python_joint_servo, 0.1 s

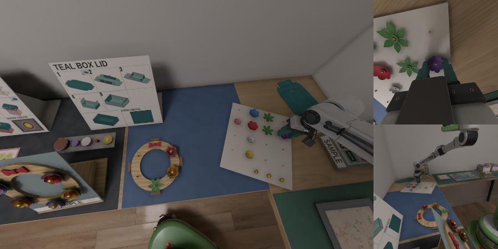R joints 45 78 -113 85 79 -66 33, 892 -89 22, 0 0 -100, 20 -98 0, 37. Torso joints 479. Base. Head 29 66. Camera 495 223 575, 36 20 -91, 48 -88 0
arm.servo_j([0.784, 1.359, -1.976, 1.486, 1.376, -1.155, 0.582])
arm.gripper.move(0.037)
torso.move(0.479)
base.move(0.000, 0.000, 0.000)
head.move(0.498, 1.148)

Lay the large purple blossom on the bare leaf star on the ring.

arm.servo_j([0.792, 1.370, -1.968, 1.505, 1.381, -1.167, 0.587])
arm.gripper.move(0.033)
